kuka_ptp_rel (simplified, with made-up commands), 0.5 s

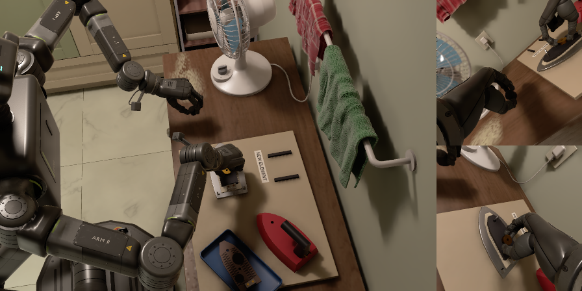R joints 78 28 -88 97 52 -57 44, 519 -14 51, 0 0 -100, 84 54 0, 20, tips 15 29 124, 23 64 125, 7 64 125, -10 42 59, -21 40 53. L joints 96 66 -123 130 2 -49 96, 455 215 72, 36 -8 -93, -90 21 -37, 20, tips 15 -29 124, 23 -62 126, 6 -65 126, -10 -41 64, -21 -39 58. Torso joints 286. Camera 421 -836 1343, 6 58 -82, 98 -19 -6

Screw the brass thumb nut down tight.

R: PTP_REL {A1 -3.69, A2 -15.35, A3 4.21, A4 -7.57, A5 -12.87, A6 -38.96, A7 49.24}
R: GRIP(5.2)
L: PTP_REL {A1 0.22, A2 0.03, A3 0.03, A4 0.04, A5 0.29, A6 0.03, A7 -0.17}
L: GRIP(16.6)
SET_torso({t1 -1.1})
